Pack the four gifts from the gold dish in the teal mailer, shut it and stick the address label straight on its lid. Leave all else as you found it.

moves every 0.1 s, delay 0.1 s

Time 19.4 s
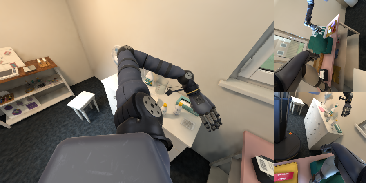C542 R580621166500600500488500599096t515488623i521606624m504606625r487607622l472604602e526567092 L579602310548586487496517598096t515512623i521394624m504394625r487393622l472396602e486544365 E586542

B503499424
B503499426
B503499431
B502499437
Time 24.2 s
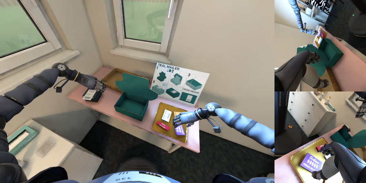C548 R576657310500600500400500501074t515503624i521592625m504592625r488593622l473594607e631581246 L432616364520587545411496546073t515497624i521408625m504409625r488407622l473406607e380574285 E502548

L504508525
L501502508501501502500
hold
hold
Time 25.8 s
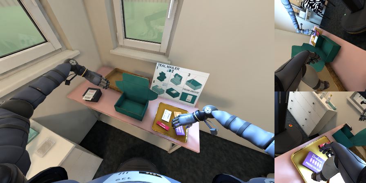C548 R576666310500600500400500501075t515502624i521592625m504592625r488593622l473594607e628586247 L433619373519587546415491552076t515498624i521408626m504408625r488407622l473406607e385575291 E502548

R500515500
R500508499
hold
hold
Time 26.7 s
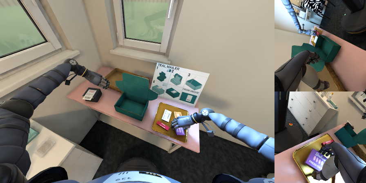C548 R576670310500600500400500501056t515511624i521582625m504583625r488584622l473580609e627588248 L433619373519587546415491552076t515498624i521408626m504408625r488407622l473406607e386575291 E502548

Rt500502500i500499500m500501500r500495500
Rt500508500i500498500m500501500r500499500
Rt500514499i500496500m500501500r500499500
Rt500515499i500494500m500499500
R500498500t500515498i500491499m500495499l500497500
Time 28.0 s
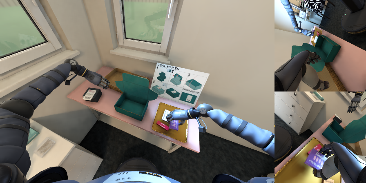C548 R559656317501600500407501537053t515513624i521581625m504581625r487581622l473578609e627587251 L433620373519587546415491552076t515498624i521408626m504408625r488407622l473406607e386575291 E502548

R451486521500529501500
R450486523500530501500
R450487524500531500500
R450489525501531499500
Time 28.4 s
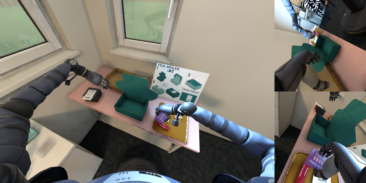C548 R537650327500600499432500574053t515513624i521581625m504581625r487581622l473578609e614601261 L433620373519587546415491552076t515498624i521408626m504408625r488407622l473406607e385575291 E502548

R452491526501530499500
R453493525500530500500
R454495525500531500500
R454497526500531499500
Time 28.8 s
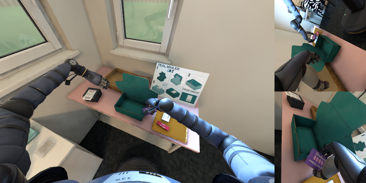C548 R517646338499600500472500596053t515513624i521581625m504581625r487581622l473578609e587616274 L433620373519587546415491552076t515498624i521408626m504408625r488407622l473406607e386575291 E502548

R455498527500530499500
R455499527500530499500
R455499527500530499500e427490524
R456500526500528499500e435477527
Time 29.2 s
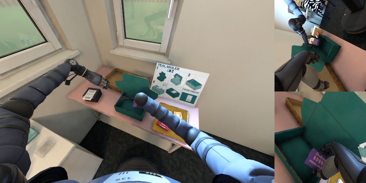C548 R497645351499600500518500598053t515513624i521581625m504581625r487581622l473578609e555616284 L433620373519587546415491552076t515498624i521408626m504408625r488407622l473406607e386575291 E502548

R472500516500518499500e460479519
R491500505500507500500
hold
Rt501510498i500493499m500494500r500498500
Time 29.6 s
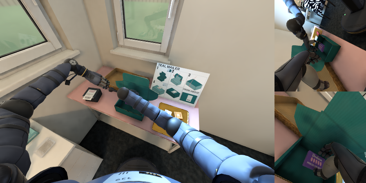C548 R487644356500600500539500592036t515525623i521573625m504578624r488579622l473578609e545610289 L433620373519587546415491552076t515498624i521408626m504408625r488407622l473406607e386575291 E502548

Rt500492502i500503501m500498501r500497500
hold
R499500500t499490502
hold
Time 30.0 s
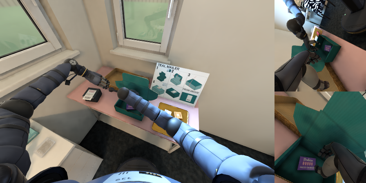C548 R487644356500600500539500592039t515520625i521574626m504575625r488577622l473578609e545610289 L433620373519587546415491552076t515498624i521408626m504408625r488407622l473406607e386575291 E502548

Rm500499500r500499500
R500500498501494499500t500492500i500508500m500508500r500507500l500507500e509498503
R498501495501484498500t500483500i500517500m500516500r500516500l500516499e521496507
R498501493502476497500t500476500i500524500m500524500r500519500l500521495e527498505
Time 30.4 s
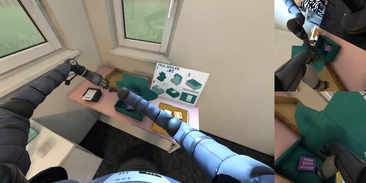C548 R487644356500600501536499593044t515517625i521576626m504576625r488577622l472579609e546610290 L433619373519587546415491552076t515498624i521408626m504408625r488407622l473406607e386575291 E502548

R498501492502470497500t500476498i500523498m500524500r500521500l500519493e530500502
R498501492502467497500l500509496e531498501
R499501493503467496500r500510499l499507496e530496502
R499501495503467496500r500505499l499503498e529493503
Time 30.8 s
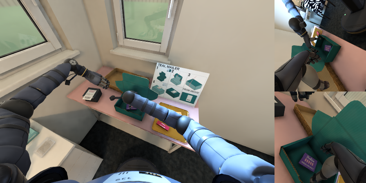C548 R486645353505600506487495599096t515490623i521604624m504605626r487603622l472602604e561608292 L433619373519587546415491552076t515498624i521408626m504408625r488407622l473406607e385575291 E502548

R499501496502467497500i500501500
R500500498502467497500l500501500
R501501499502467496500l501499501e521490504
R501500501503467496500l501500500
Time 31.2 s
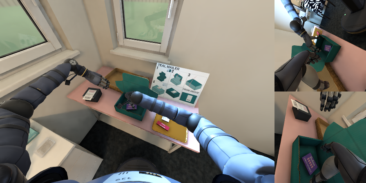C548 R486645351507599513440494580096t515488623i521606624m504606625r487606621l472604602e572604293 L433619373519587546415491552076t515498624i521408626m504408625r488407622l473406607e386575291 E502548

R501500502503467497500
R502501504502467497500
R502501505502467496500l499502499
R502502506502468497500
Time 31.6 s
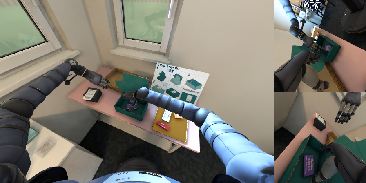C548 R486646353505598520409496540096t515488623i521606624m504606625r487606621l473602603e577595298 L433619373519587546415491552076t515498624i521408626m504408625r488407622l473406607e386575291 E502548

R502504507502469497500
R502511506502476497500
R501520503501487499500
R500529500500495500500
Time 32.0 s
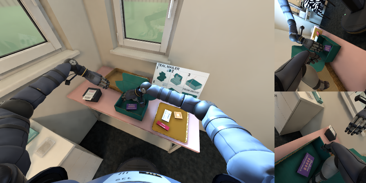C548 R487649355500597524400500502096t515488623i521606624m504606625r487606621l472605602e574593301 L433619373519587546415491552076t515498624i521408626m504408625r488407622l473406607e386575291 E502548

R500532500500498500500
R500531500
R500530500
R501525500
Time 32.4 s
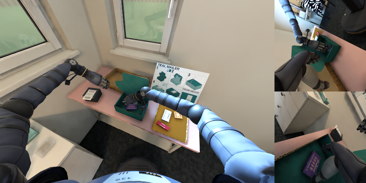C548 R487663355499597524400500499096t515488623i521606624m504606625r487606621l472605602e570599298 L433619373519587546415491552076t515498624i521408626m504408625r488407622l473406607e386575291 E502548

R500518500
R500510500
R500504500
hold
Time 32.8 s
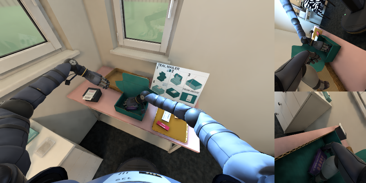C548 R487670356499597524400500499096t515488623i521606624m504606625r487606621l472605602e568601297 L433619373519587546415491552076t515498624i521408626m504408625r488407622l473406607e386575291 E502548

hold
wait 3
R500499499
hold
hold
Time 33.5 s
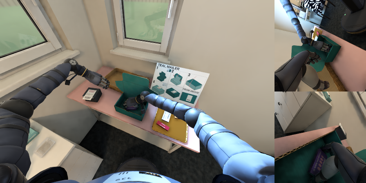C548 R487670355499597524400500499096t515488623i521606624m504606625r487606621l472605602e568601297 L433619373519587546415491552076t515498624i521408626m504408625r488407622l473406607e386575291 E502548

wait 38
Rt500510502i500489502m500494500r500493500l500495503
Ri500485502m500488500r500487500l500491505
Rt500509501i500487501r500487500
Rt500502501i500502500m500501500r500495500
Rt500509502i500501501m500504500
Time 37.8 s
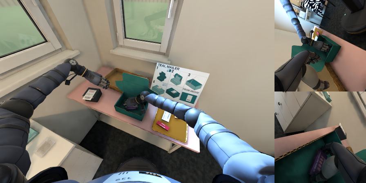C548 R487670355499597524400500499087t515494624i521595625m504596625r488594621l472596606e568601297 L433619373519587546415491552076t515498624i521408626m504408625r488407622l473406607e386575291 E502548

Rt501515502i500497501m500502500
R500498500t501516501i499491501m500498500
R500493500t501512501i499489501m500497500
R500490499500503500500t500511501i499488502m500496500
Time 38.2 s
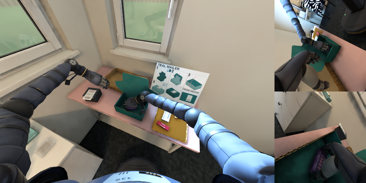C548 R487669355499597524400500499085t515499625i521599625m504600625r487595621l472596607e569601297 L433619373519587546415491552076t515498624i521408626m504408625r488407622l473406607e386575291 E502548

R500493498500510500500t500512501m500496500r500499500
R501496497500515500500e509498499
R501498497500518500500i500490501
R500500497500519500500
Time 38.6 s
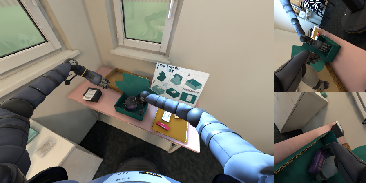C548 R487667354504597524401500515085t515498625i521598626m504599625r488594621l472596607e572600296 L433619373519587546415491552076t515498624i521408626m504408625r488407622l473406607e386575291 E502548

R500503496500518500500
R500504497500514500500
R500507499500508500500
R500508499
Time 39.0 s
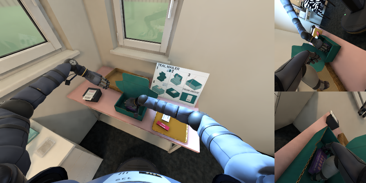C548 R487668353509597522407500538085t515498625i521598625m504599625r488594621l472596607e571604293 L433620373519587546415491552076t515498624i521408626m504408625r488407622l473406607e386575291 E502548

R500505500
hold
hold
Rt501511501i500492501m500498500
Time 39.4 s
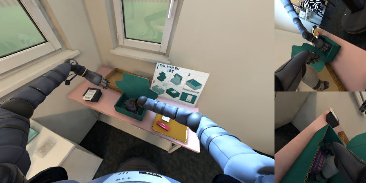C548 R487670353509597522408500539085t515498625i521598625m504599625r488594621l472596607e571605293 L433620373519587546415491552076t515498624i521408626m504408625r488407622l473406607e386575291 E502548

Rt500504501i500497501m500499500
Rt500499500i500501500m500501500r500501500
Rt500498500i500502500m500502500r500502500l500502499
Rt500498500i500503500m500503500r500504500l500503499
Rt500497500i500503500m500504500r500505500l500504498
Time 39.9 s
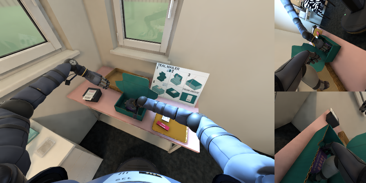C548 R487670353509597522408500539089t515496625i521600625m504600625r487595621l472596606e571605293 L433620373519587546415491552076t515498624i521408626m504408625r488407622l473406607e386575291 E502548

Rm500503500
Rt500497500i500501500r500506500l500504498
R500499500r500505500
R500487500t500498499l500504498
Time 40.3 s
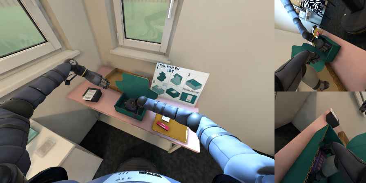C548 R487670353509597522408500539095t515493624i521603625m504603625r487602622l472600605e571605293 L433619373519587546415491552076t515498624i521408626m504408625r488407622l473406607e386575291 E502548

R501471500
R504458500
R508451499
R516456495
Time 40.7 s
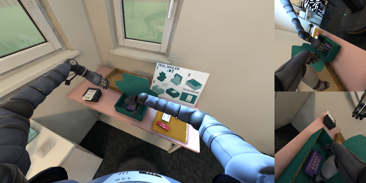C548 R488656353509597522408500539096t515491624i521603625m504603625r487604622l472602603e577600295 L433620373519587546415491552076t515498624i521408626m504408625r488407622l473406607e386575291 E502548

R525467490498501500500e530484500
R538483483497501501500
R550496477496502502500
R556504474495502502500
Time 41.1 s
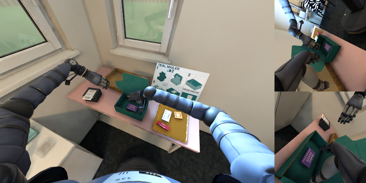C548 R502644347508598520408500540096t515491624i521603625m504603625r487604622l472602603e594595290 L433619373519587546415491552076t515498624i521408626m504408625r488407622l473406607e386575291 E502548

R557506475494502502500
R557508478494502502500
R558510482494502502500
R559514488494502503500
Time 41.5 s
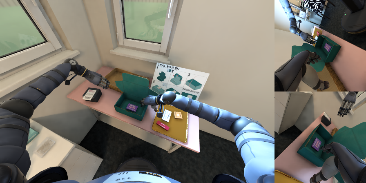C548 R526647337505599512410500543096t515491624i521603625m504603625r487604622l472602603e613590275 L433619373519587546415491552076t515498624i521408626m504408625r488407622l473406607e385575291 E502548

R560516494493502503500
R560519501493502503500
R557519508494502503500
R538513507496502502500
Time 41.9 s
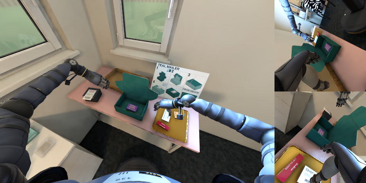C548 R552654335501600503411499546096t515491624i521603625m504603625r487604622l472602603e623585265 L433619373519587546415491552076t515498624i521408626m504408625r488407622l473406607e385575291 E502548

R514505503
hold
hold
hold
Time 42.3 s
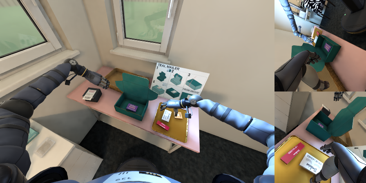C548 R559656336499600500412499547096t515491624i521603625m504603625r487604622l472602603e623585264 L433619373519587546415491552076t515498624i521408626m504408625r488407622l473406607e386575291 E502548

hold
R500502500t500508501i500495500m500493500r500493500l500495503
R500505500i500489500m500488500r500488500l500491504
R500507499i500489500r500489500
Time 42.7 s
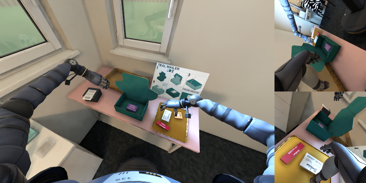C548 R559657336500600500412499547090t515495624i521599626m504600625r487600622l472600605e623585264 L433619373519587546415491552076t515498624i521408626m504408625r488407622l473406607e385575291 E502548

R500507499t500505500i500496500m500495500r500495500l500498501e499499503
R500507500t500504500i500498500m500498500r500498500l500498501e498500503
R500508501t500504500i500498500
R500510500t500502500i500499500l501500500
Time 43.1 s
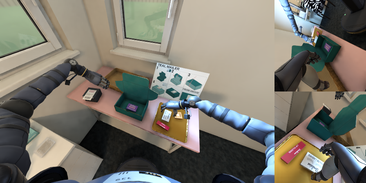C548 R559660336499600500412499547075t515502625i521592626m504592625r487592622l472594607e622586265 L433620373519587546415491552076t515498624i521408626m504408625r488407622l473406607e386575291 E502548

R500510500t500505500i500499500m500498500l500499500
R500512500t501500500m500499500
R500515500t500499500
R500516499t500498500
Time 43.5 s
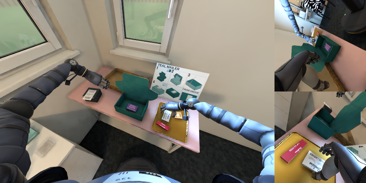C548 R559666336500600500412499547071t515504625i521590626m504591625r488592622l472592608e621589265 L433620373519587546415491552076t515498624i521408626m504408625r488407622l473406607e386575291 E502548

R500514499
R500507500
R500502500i500501500
hold
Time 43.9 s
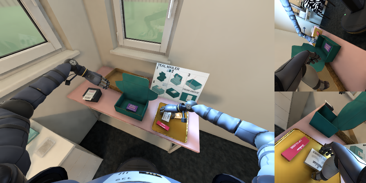C548 R559670336500600500412499547072t515503625i521591626m504591625r488592622l472593608e620591265 L433620373519587546415491552076t515498624i521408626m504408625r488407622l473406607e386575291 E502548

hold
Rt500508500i500492500m500492500r500491500l501487502
Rt500511500i500489500m500488500r500488500l501484502
Rt500511500i500489500m500488500r500488500
Rt500510500i500489500m500490500r500490500l500496500
Rt500498500i500495500m500499500r500495500l500498500
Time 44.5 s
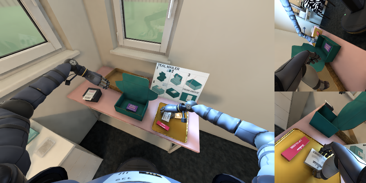C548 R559670336500600500412499547053t515512625i521580626m504580625r488580622l473577610e620591265 L433620373519587546415491552076t515498624i521408626m504408625r488407622l473406607e386575291 E502548

Rt500500499i500499500r500499500
Rt500508499i500499499m500500499
Rt500515498i500497499m500497499r500499500
R500494500t500516499i500494499m500496499r500499500
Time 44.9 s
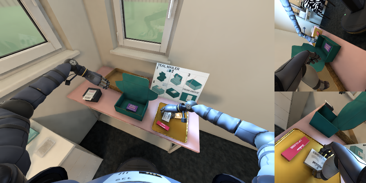C548 R559670336500600500412499547052t515512624i521579625m504579625r487578622l473576610e620591265 L433620373519587546415491552076t515498624i521408626m504408625r488407622l473406607e386575291 E502548

R500483500t500515498i499491499m500494499l500499500
R496473498500502500500m500493499r500498500l500498500
R489468495500507500500
R479470492499513500500i500491499
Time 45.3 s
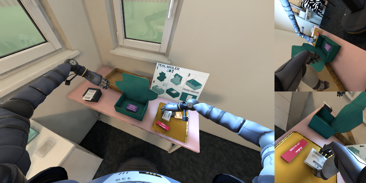C548 R557662335500600500413500549049t516514624i521578625m504578625r487578622l473575610e623586264 L433620373519587546415491552076t515498624i521408626m504408625r488407622l473406607e385575291 E502548

R469476489499518499500r500498499
R462480489499522500500
R457480492500525500500
R455480497500526500500
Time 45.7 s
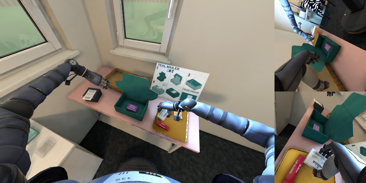C548 R543651331500600499430501572049t516513624i521578625m504578625r487578621l473574610e620589265 L433620373519587546415491552076t515498624i521408626m504408625r488407622l473406607e386575291 E502548

R453482504501527500500
R453485509500527500500
R452488515500527500500
R452491520500527500500
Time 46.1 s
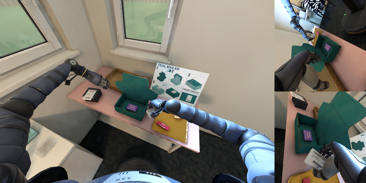C548 R523644333500600500464500593049t516513624i521578625m504578625r487578621l473574610e601604276 L433620373519587546415491552076t515498624i521408626m504408625r488407622l473406607e385575291 E502548

R453495524500526500500
R455498528500525499500
R457500529500525499500
R458502530500526499500
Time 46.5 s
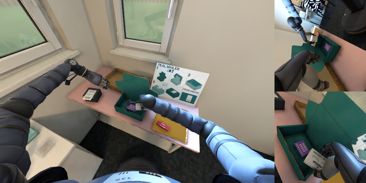C548 R503642344499600500503500600049t516513624i521578625m504578625r487578621l473574610e571610288 L433620373519587546415491552076t515498624i521408626m504408625r488407622l473406607e386575291 E502548

R461503529500527499500t499515498i500492499m501495499
R467502524500523500500e444485516
R482501514501512500500e471487511
Re492495504
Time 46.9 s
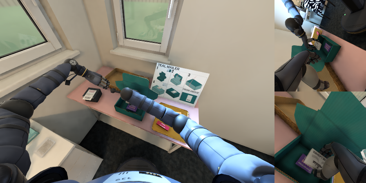C548 R488642356500600499538501592049t515513624i521578625m504578625r487578621l473574610e549605294 L433620373519587546415491552076t515498624i521408626m504408625r488407622l473406607e386575291 E502548

hold
R501500499500500500500
hold
R499504500
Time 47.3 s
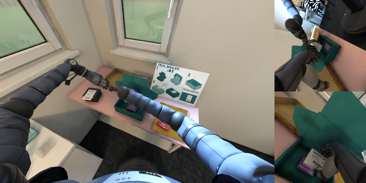C548 R487643356500600500539500592049t515513624i521578625m504578625r487578621l473574610e548605294 L433619373519587546415491552076t515498624i521408626m504408625r488407622l473406607e385575291 E502548

R500513500e503498502
R500523500e505496504
R501531500e503496504
R500536500e501496504
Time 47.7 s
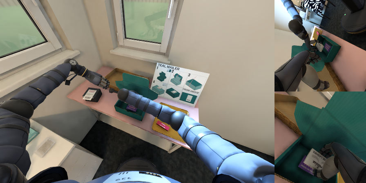C548 R487650356500600500539500592049t515513624i521578625m504578625r487578621l473574610e550604295 L433619373519587546415491552076t515498624i521408626m504408625r488407622l473406607e386575291 E502548

R499536500e499494505
R500531500e497495504
R500522500e497496502
R501513500e497498502
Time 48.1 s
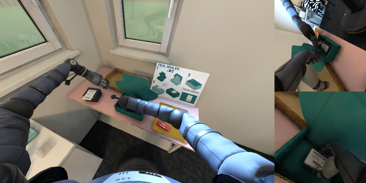C548 R487665356500600500539500592049t515513624i521578625m504578625r487578621l473574610e549602297 L433620373519587546415491552076t515498624i521408626m504408625r488407622l473406607e386575291 E502548

hold
hold
R500500500t500514498i500493499m500495499r501499500
Rt500506500i500497500m500498500r500499500
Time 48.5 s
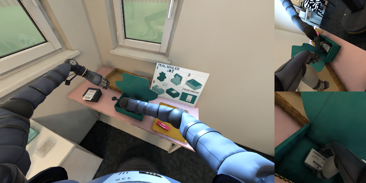C548 R487667356500600500539500592049t515513624i521578625m504578625r488578621l473574610e549602297 L433620373519587546415491552076t515498624i521408626m504408625r488407622l473406607e386575291 E502548

R500500499t500499500i500501500m500501500r500501500
Rt500498500i500502500m500502500r500502500l500502500
Rt500498500i500503500m500503500r500503500l500504500
Rt500497500i500504500m500504500r500504500l500505500
Rt500492500i500509500m500510500r500510500l500514499
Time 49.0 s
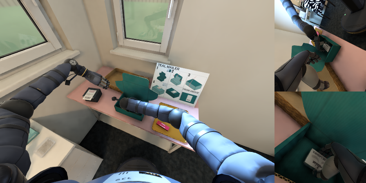C548 R487667356500600500539500592055t515510624i521580625m504580625r487580621l473577610e549602297 L433620373519587546415491552076t515498624i521408626m504408625r488407622l473406607e386575291 E502548

Rt500491500i500511500m500511500r500511500l500513499
Rr500509500l500510499
Rt500497500
Rl500503499
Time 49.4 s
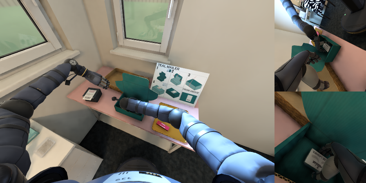C548 R487667356500600500539500592074t515502624i521591625m504591625r487591621l472591609e549602297 L433620373519587546415491552076t515498624i521408626m504408625r488407622l473406607e386575291 E502548

R500490500
R501475500
R503463497
R507456493e516487511
